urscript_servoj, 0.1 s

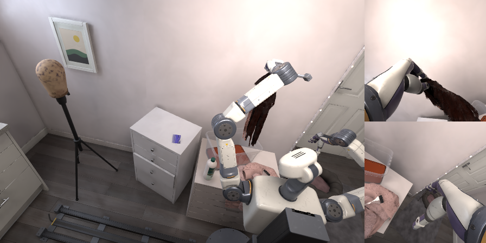R joints 117 64 -73 119 -90 99 -125, 450 -261 457, 0 0 -100, 100 0 0, 96, tips 15 -12 123, 21 106 124, 4 106 125, -13 107 122, -28 104 102. L joints 163 24 -100 65 95 -82 40, 481 142 848, 57 -1 -82, -82 0 -57, 0, tips 11 -37 125, 17 -52 126, 7 -45 63, -10 -43 56, -22 -42 51. Torso joints 573. Base. Camera -486 449 1257, 75 9 -65, 20 -97 9
servoj([2.0345, 1.1158, -1.2740, 2.0836, -1.5749, 1.7259, -2.1846]) # right
rq_move(0) # right
set_thumb([0.015, -0.012, 0.123]) # right
set_index([0.021, 0.106, 0.124]) # right
set_middle([0.004, 0.106, 0.125]) # right
set_ring([-0.013, 0.107, 0.122]) # right
set_little([-0.028, 0.104, 0.102]) # right
servoj([2.8514, 0.4262, -1.7448, 1.1300, 1.6662, -1.4257, 0.6980]) # left
rq_move(255) # left
set_thumb([0.011, -0.037, 0.125]) # left
set_index([0.017, -0.052, 0.126]) # left
set_middle([0.007, -0.045, 0.063]) # left
set_ring([-0.010, -0.043, 0.056]) # left
set_little([-0.022, -0.042, 0.051]) # left
set_torso([0.573])
set_base([0.000, 0.000, 0.0000])

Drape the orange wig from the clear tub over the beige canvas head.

servoj([2.0359, 1.1122, -1.2743, 2.0843, -1.5750, 1.7280, -2.1814]) # right
servoj([2.8521, 0.4296, -1.7441, 1.1306, 1.6668, -1.4259, 0.6964]) # left
rq_move(254) # left
set_thumb([0.019, -0.068, 0.111]) # left
set_index([0.023, -0.022, 0.110]) # left
set_ring([-0.011, -0.042, 0.056]) # left
set_little([-0.021, -0.042, 0.051]) # left
set_base([0.000, 0.025, -0.0016])
